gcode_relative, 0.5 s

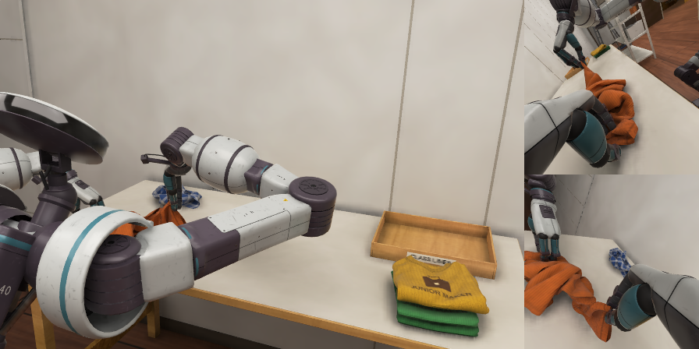R 695 61 937, 1 0 -100, 82 57 0, 0, tips 20 48 154, 30 64 155, 6 57 153. L 631 363 824, 1 -7 -100, -17 98 -7, 30, tips 21 -33 153, 30 -83 154, 6 -83 154. Base. Camera -501 -771 1487, 87 38 -30, 41 -91 3

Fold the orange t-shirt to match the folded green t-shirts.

T2 G91 G1 X-0.1 Y-0.5 Z-2.8 A0.0 B0.0 C0.0 S27.7
T2 M100 (thumb) 0.1 -2.2 -0.7
T2 M100 (index) 0.4 4.1 -0.2
T2 M100 (middle) 0.0 2.0 0.0
